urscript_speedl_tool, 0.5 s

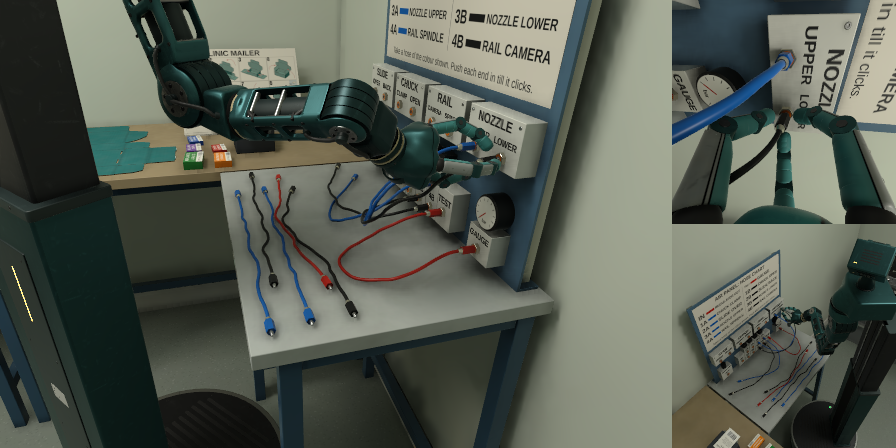R 230 221 654, 97 12 21, 21 -86 -46, 27, tips 0 -21 153, 19 11 152, -19 11 152. Base. Camera 444, 1 46 89, 100 -2 0

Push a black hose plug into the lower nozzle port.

speedl(in_tool([0.000, 0.000, 0.000, 0.00, 0.00, 0.00]), a=5)
rq_move(235)
set_thumb([0.000, 0.017, 0.000])
set_index([-0.013, -0.009, 0.000])
set_middle([0.012, -0.009, 0.000])
set_base([0.000, 0.000, 0.000])
